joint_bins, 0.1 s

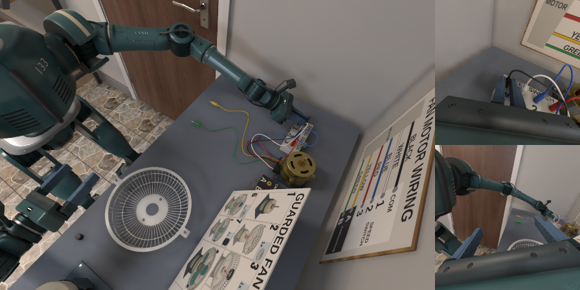R joints 25 19 2 119 -70 90 -61, 364 -92 186, -10 99 -7, 90 12 41, 110. L joints 87 42 -106 47 -136 19 64, 768 472 55, 89 22 -41, 25 -97 2, 11. Torso joints 274. Base. Camera 738 -115 687, -24 46 -86, 85 52 4

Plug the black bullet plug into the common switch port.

128 128 128 128 128 128 128 255 128 128 128 128 128 128 128 0 128 128 128 128
